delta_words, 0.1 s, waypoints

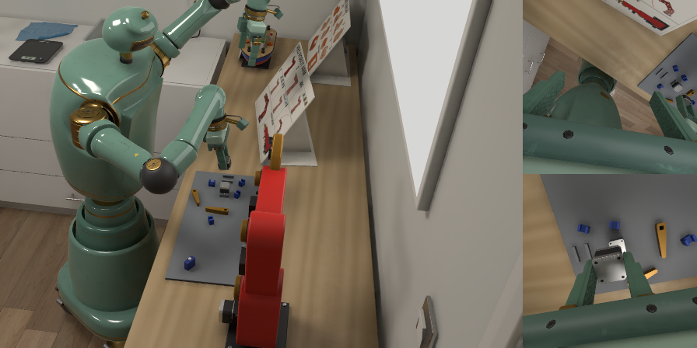R -47 998 1429, 21 98 -1, -10 2 -100, 34. L 4 786 1729, -14 99 1, 28 5 -96, 110. Base. Camera 1128, 4 59 81, 100 -6 0

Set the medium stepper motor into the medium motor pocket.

R left 16 up 20 near 79 tipnear 1 cw 1 tipright 9 close 34 L right 0 cw 1 B500500500
